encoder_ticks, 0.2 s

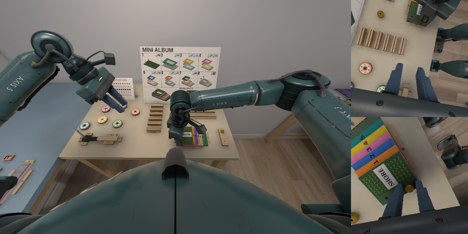R joints 84 19 -101 107 -100 80 -161, 366 -15 843, 0 0 -100, -95 32 0, 24. L joints 59 55 -42 115 -82 96 -35, 405 191 1002, 0 -43 -90, -100 0 0, 26. Torso joints 371. Base. Head 0 50. Camera 106 0 1294, 64 0 -76, 0 -100 0
2999,2261,900,3271,910,2953,218,24,2717,2677,1567,3358,1117,3138,1653,26,371,0,0,2048,2048,2616

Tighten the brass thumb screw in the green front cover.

2984,2262,915,3271,901,2967,478,8,2717,2677,1567,3358,1117,3138,1653,26,371,0,0,2048,2049,2615
